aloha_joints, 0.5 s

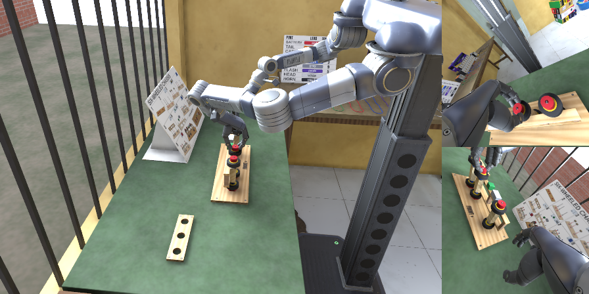R joints 83 61 -106 103 65 -46 -12, 442 -251 123, 0 0 -100, 82 58 0, 60, tips 15 9 124, 24 84 125, 6 84 126, -10 41 66, -21 39 59. L joints 8 71 -86 45 106 -101 -123, 465 46 150, -3 -1 -100, 95 31 -3, 19, tips 15 -30 124, 23 -65 125, 7 -64 125, -10 -43 56, -22 -42 51. Torso joints 681. Base. Camera 423 1048 776, 8 -84 -53, -99 -10 1
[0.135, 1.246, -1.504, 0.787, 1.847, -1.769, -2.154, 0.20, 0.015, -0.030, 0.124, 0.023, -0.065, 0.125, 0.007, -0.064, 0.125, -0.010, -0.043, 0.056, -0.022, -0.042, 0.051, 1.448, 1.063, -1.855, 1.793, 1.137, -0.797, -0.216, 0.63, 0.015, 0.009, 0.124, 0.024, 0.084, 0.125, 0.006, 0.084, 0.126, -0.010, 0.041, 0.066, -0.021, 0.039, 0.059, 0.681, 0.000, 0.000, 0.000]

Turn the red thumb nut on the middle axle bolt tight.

[0.329, 1.200, -1.490, 1.000, 1.868, -1.550, -1.762, 0.27, 0.016, -0.026, 0.124, 0.023, -0.068, 0.125, 0.007, -0.068, 0.125, -0.011, -0.043, 0.056, -0.022, -0.042, 0.051, 1.448, 1.065, -1.854, 1.796, 1.136, -0.799, -0.213, 0.63, 0.016, 0.009, 0.124, 0.024, 0.084, 0.125, 0.006, 0.084, 0.126, -0.010, 0.041, 0.066, -0.021, 0.039, 0.059, 0.680, 0.000, 0.000, 0.000]
